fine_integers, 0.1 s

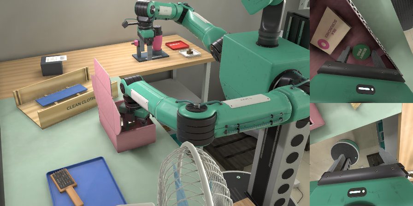R 402 -416 207, 0 0 -100, 0 -100 0, 110. L 553 -67 20, -1 0 -100, -73 68 1, 67. Base. Camera 781 902 733, -26 -82 -50, -95 31 -1
40177,-41573,20708,-31398,-6,30,11000,55280,-6661,1957,12470,-28726,-81,6741,0,0,0

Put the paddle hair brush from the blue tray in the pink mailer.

40174,-41564,20715,-31409,-5,15,11000,55318,-6622,3255,12471,-28725,-81,6741,-9,8,-3
